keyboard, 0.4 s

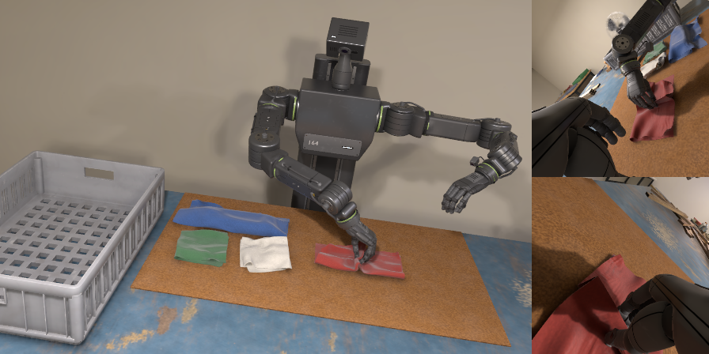R 344 793 1269, 0 100 0, 100 0 -10, 1, tips 13 33 105, 17 48 105, 3 45 106, -11 40 103, -23 42 92. L 591 650 1333, -23 97 -12, 85 26 46, 46, tips 12 -10 105, 17 -69 105, 3 -68 105, -11 -69 102, -23 -71 92. Base. Camera 807, 4 41 91, 99 -10 0

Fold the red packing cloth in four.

R> r14 x1 thumb 1 12 -8 index 0 -6 -3 middle 1 -3 -2 L> x1
